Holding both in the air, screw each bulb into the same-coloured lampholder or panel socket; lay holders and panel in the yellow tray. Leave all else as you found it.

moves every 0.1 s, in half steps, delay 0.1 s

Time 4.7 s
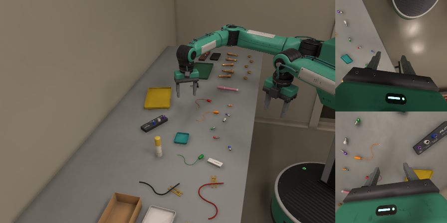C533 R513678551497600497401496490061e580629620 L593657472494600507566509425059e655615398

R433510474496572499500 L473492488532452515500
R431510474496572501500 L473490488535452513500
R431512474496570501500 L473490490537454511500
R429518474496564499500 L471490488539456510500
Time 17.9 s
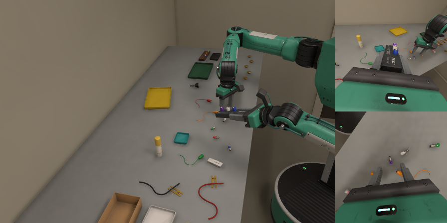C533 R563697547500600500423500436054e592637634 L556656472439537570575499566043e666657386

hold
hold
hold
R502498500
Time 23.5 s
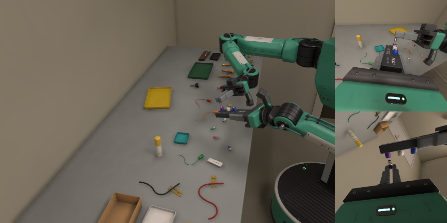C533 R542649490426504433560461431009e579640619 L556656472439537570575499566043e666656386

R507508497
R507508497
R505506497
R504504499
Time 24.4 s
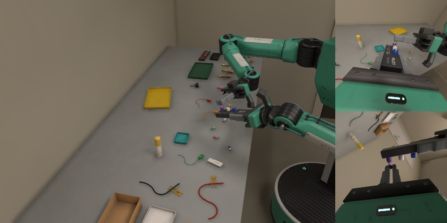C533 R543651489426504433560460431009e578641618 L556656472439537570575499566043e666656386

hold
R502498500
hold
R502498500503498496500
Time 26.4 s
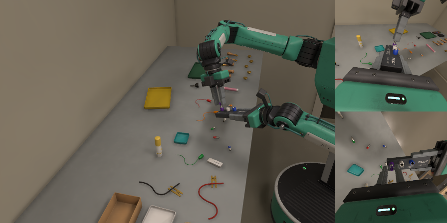C533 R545654489520591465568461438022e571616595 L556656472439537570575499566043e666656385

R504498501487412522500
R504498501477404531500e493518489
R504498501471400532500
R502498498471400532500
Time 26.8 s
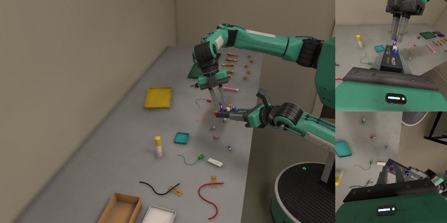C533 R545654489526592470594469487022e568618590 L556656472439537570575499566043e666656385

R502500498471400532500e495520493
R502498498471400534500
R504496501471400534500e497514495
R504498501473400533500
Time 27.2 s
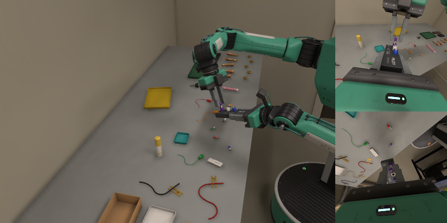C533 R545654489526592470575501566022e567622589 L556656472439537570575499566043e666656385

R504498499473398533500
R502498498471398532500e495518491
R502498500471400532500
R504498501471400532500e497514493
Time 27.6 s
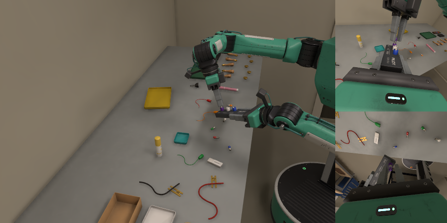C533 R545654489526592470509528595022e567626588 L556656472439537570575499566043e666656385

R504500499471402532500
R502496498473408531500
R502498498478426525500e497508492
R504498499486450516500
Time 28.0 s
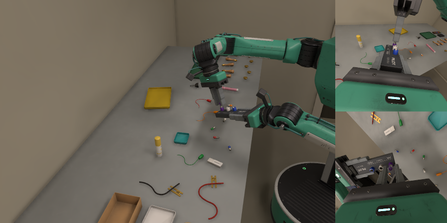C533 R545654489526592470447539575022e566629588 L556656472439537570575499566043e666656385

R504496501493474509500
R504496501497490504500
hold
hold
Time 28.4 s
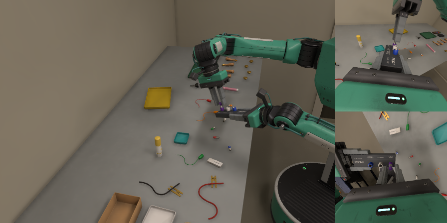C533 R545654489526592470428539557022e566629588 L556656472439537570575499566043e666656385

R502496498500504498486
R500494498503514496500
R500494498514550484500
R502496498526588471500e501486496
R502496498531608466500
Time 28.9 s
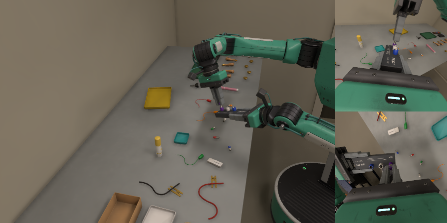C533 R545654489526592470440540569010e566629588 L556656472438537570575499567043e666656385

R502496500531610466497e502482500
R502498500531612464500
R502498500531612464500e502482498
R502498500531614464500
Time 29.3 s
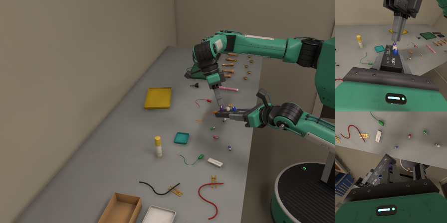C533 R545654489526592470508529595010e567625588 L556656472438537570575499567043e666656385

R502496500531612464500e502480498
R502496500531612464500
R502496502533612464500
R502498502533612464500e503482496
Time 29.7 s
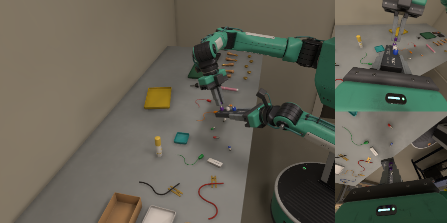C533 R545654489526592469580497560010e567621589 L556656472439537570575499566043e666656386

R502498500531612464500
R502498500531612464500e505476497
R502498500531612464500
R502496500533612464500e505474495
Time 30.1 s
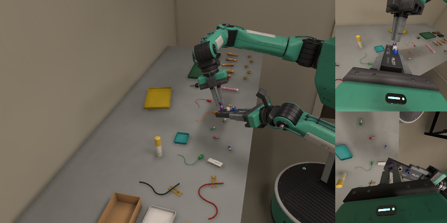C533 R545654489526592469589465470010e568617590 L556656472439537570575499566043e666656386

R504496501531610464500
R504496501531612464500e505476495
R504498501532612462500
R504496501532612462500e505476493
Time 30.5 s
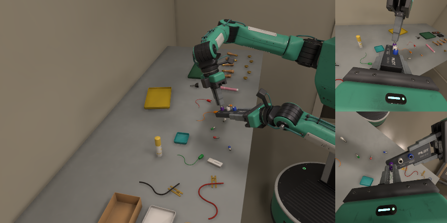C533 R545654489525592469537462415010e570612590 L556656472439537570575499566043e666656385

R502496500531612464500
R502496500531612464500e507472493
R504498501531612464500
R504496501531610464500e508470489
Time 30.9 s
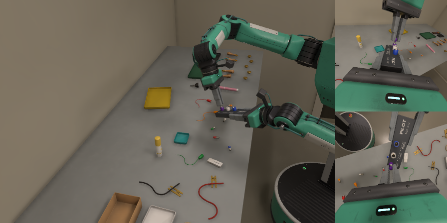C533 R545654489526592470444489418010e571607589 L556656472439537570575499566043e666656385

R502496500531612464500
R502496500533614464500
R502496500531606466500e508470485
R502496500519566479500
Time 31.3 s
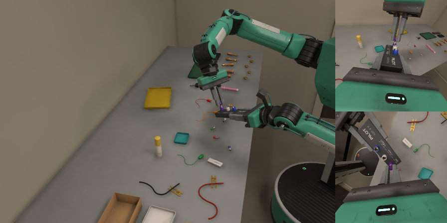C533 R545654489526592470404522485010e573601589 L556656472439537570575499566043e666656385

R502496500507526493500
hold
hold
R502496500500496502509
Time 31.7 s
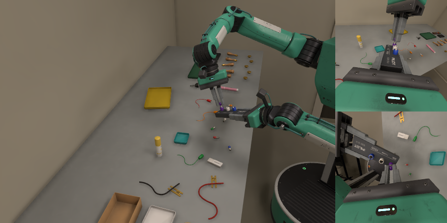C533 R545654489526592470407532516010e574598588 L556656472438537570575499567043e666656385

R502496500497486506500
R502496500486452516500
R504498499476416527500e488526498
R504500501471396532500
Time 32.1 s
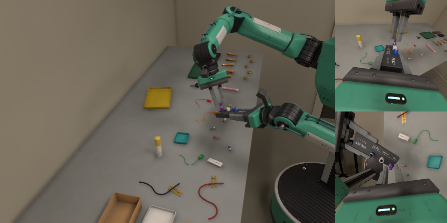C533 R545654489526592470404527500019e574599588 L556656472439537570575499566043e666656385

R504498499471394534500e488528496
R502498498471394536500
R504498499471394536500e490526497
R504500501471392534500
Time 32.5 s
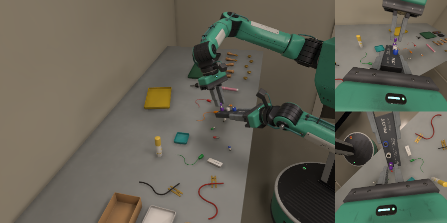C533 R545654489525592470428497430019e572605589 L556656472439537570575499566043e666656385

R504498501469392534500e490526497
R502498498469394534500
R504496499471392534500
R504498499471394534500e491522491
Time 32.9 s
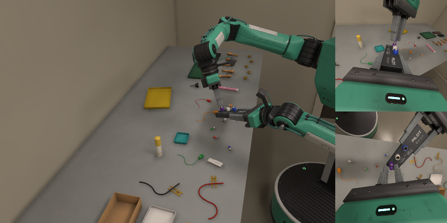C533 R545654489526592469501468405019e570611590 L556656472439537570575499566043e666656385

R504498499471394534500
R504498501471394534500
R502498500469394534500e493522493
R502498498469394534500
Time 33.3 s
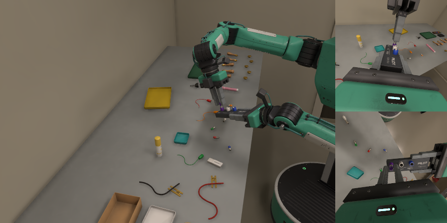C533 R545654489526592470566461436019e569616590 L556656472439537570575499566043e666656385

R502496498469394536500e495516493
R504498499471392536500
R504498501471392536500
R504498501471392536500e495520493
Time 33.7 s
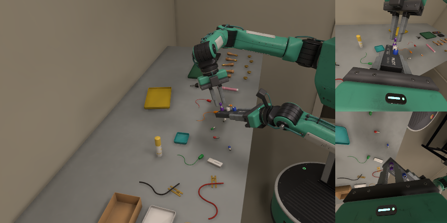C533 R545654489526592470596480521019e568620589 L556656472439537570575499566043e666656385

R502498500471394534500
R504496499469394534500e495516491
R504498499469394534500
R502498498469394536500
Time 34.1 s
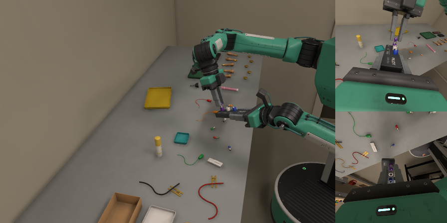C533 R545654489526592470554512583019e567624589 L556656472439537570575499566043e666656385

R502500498471392536500e495514489
R504498499471394534500
R504496501469392534500
R504498501469394534500e497518493
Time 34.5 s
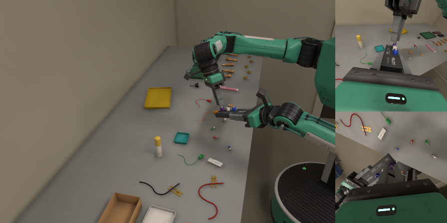C533 R545654489526592470475536590019e566627588 L556656472439537570575499566043e666656385

R502498500471400532500
R502496498483438522500
R504498499493476509500
hold
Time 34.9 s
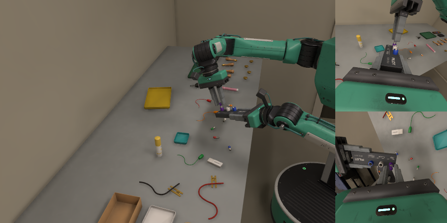C533 R545654489526592470422539549019e566630587 L556656472439537570575499566043e666656385

hold
R502496498502504498488
R502498498505514497500
R502498498514548486500
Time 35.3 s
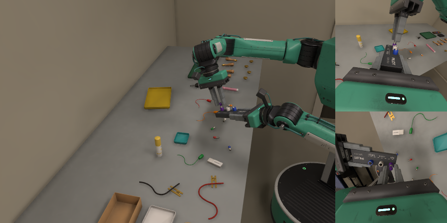C533 R545654489526592470419538545019e566630587 L556656472439537570575499566043e666656385

R504498501524584473500e500486498
R504498501529602468500
R504498501529606466497e502480500
R504498501531608466497
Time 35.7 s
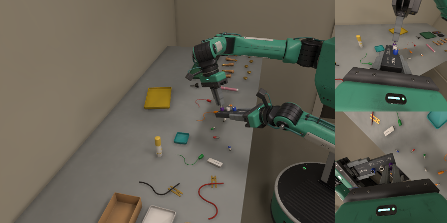C533 R545654489526592470460539583010e566628588 L556656472439537570575499566043e666656385

R502498498531608466497
R502498498529606466497e501484496
R504498501529606466497
R504498501531608466500
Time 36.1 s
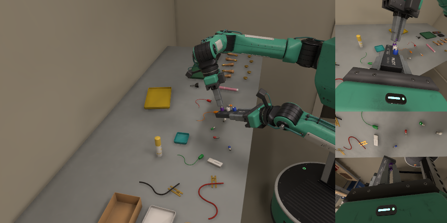C533 R545654489526592470539519590010e567625589 L556656472439538570575499566043e666656385

R504498501531606464497e503482496
R502498498529606464497
R502498498531606466500
R504498501531606466500e503480496 L504496501500500502500
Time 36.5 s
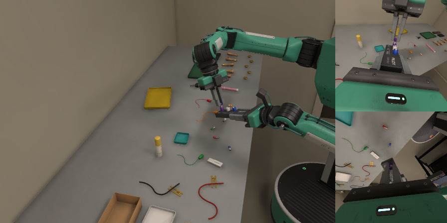C533 R545654489526592470592486536010e568621589 L556656472439537570575499566043e666656385

R504498501531606466500
R504498501529606466500e504478499
R502498498529606466500 L502498498
R502498498531608466500
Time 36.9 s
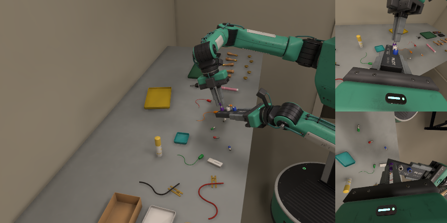C533 R545654489526592470588465467010e569616590 L556656472439537570575499566043e666656385

R502498498531608466500e503478492
R502498500529606466500
R504496501529606466500e505478495
R504498501531606466500
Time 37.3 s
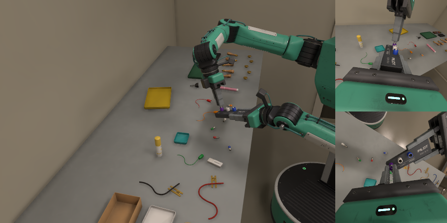C533 R545654489526592470518465408010e570612590 L556656472439537570575499566043e666656385

R502498500531608466500e505474491
R502498500529606466500
R502498500529606466500e507474493
R502498500531608466500
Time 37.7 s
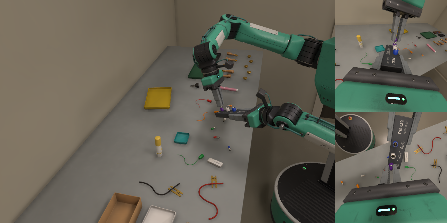C533 R545654489526592470449486415010e571607589 L556656472439537570575499566043e666656386

R502498500531608466500
R504498501531606466500e510470489
R504498503529598470500
R502496500519564480500
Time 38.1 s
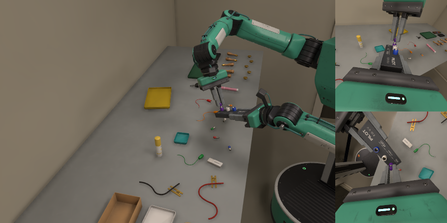C533 R545655489526591469404523485010e573601589 L556656472439537570575499566043e666656386

R502498500507524493500
R502498502502504498500 L504498499
hold
hold
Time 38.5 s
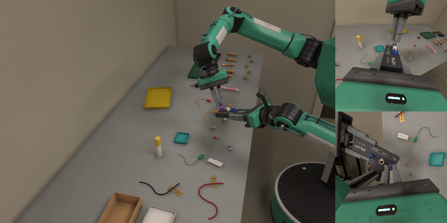C533 R545654489526592469406532515010e574599588 L556656472439537570575499566043e666656386

R502498500500496502510
R502498500497486506500
R504498499488452516500
R504498499476416527500e490522499
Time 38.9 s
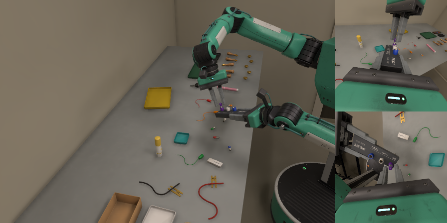C533 R545654489526592470405530512020e574599588 L556656472439537570575499566043e666656385

R502498500471398534500
R504498501469392536500
R504498499471394534500e488530496
R502498498471394534500
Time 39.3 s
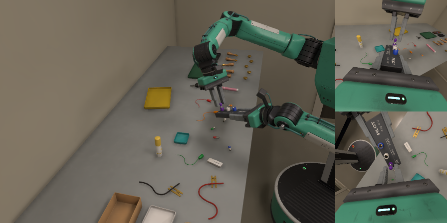C533 R545654489525592470417505445020e572605589 L556656472439537570575499566043e666656385

R504498499471394534500e491524495
R504498501471392534500
R504496499471394534500e491524493
R502498498469392534500
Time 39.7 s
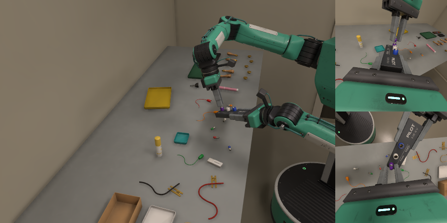C533 R545654489526592470481474405020e570610590 L556656472439537570575499566043e666656385

R502498498469392534500e493524495
R504498501471394534500
R504498499471394536500e495518495
R504498499471394536500
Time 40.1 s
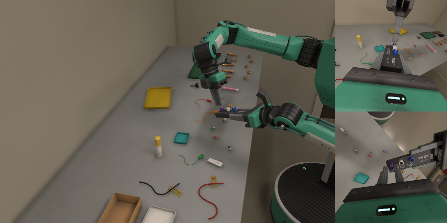C533 R545654489526592470559460430020e569615590 L556656472439537570575499566043e666656385

R502496500471394534500e495522495
R502498500471394534500
R502498498469394534500e495518493
R504500499471394534500
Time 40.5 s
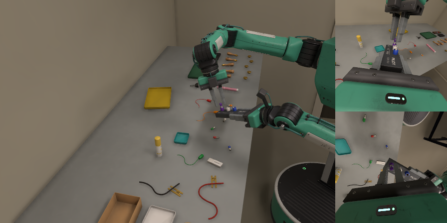C533 R545654489526592470596474501020e568619589 L556656472439537570575499566043e666656385

R504498499471394534500
R504498499469392536500e493518489
R502498500469394534500
R504496501469394534500
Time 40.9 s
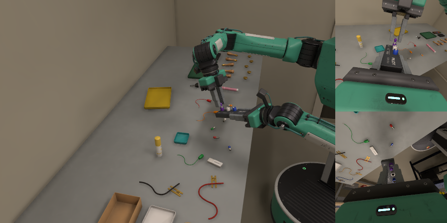C533 R545655489526592470576500565020e567623589 L556656472439537570575499566043e666656385

R504498499471394536500e497516493
R504498499471392536500
R504498499471394534500
R502498500469394534500e497514493
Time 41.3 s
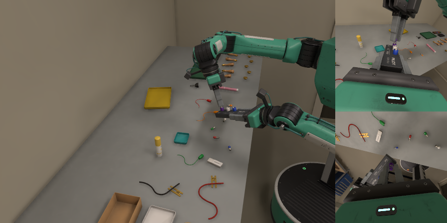C533 R545654489526592470495532594020e566627588 L556656472439537570575499566043e666656385

R502498500469394536500
R504496501471402532500
R504498499483436520500
hold
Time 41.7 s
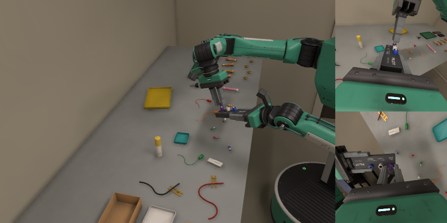C533 R545654489526592469426539555020e566630587 L556656472439537570575499566043e666656385

R502498498500496502500
hold
hold
R504498501500504500480
R504498501503514496500
